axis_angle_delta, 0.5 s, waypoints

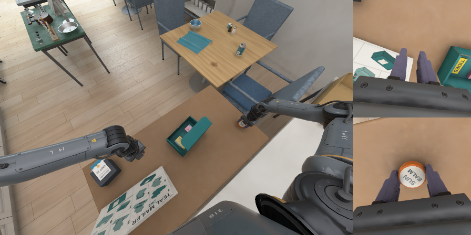R 300 -620 29, 0 0 -100, -98 -20 0, 51. L 383 120 191, 0 0 -100, 38 -92 0, 23. Base. Camera 214 -25 868, 38 -18 -91, -42 -91 0

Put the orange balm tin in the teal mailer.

right position: 11.8 12.5 5.2; rotation: 0.16 0.02 0.99 2.6; gripper: 4.6
left position: 0.0 0.0 0.0
base: 0.0 0.0 0.0
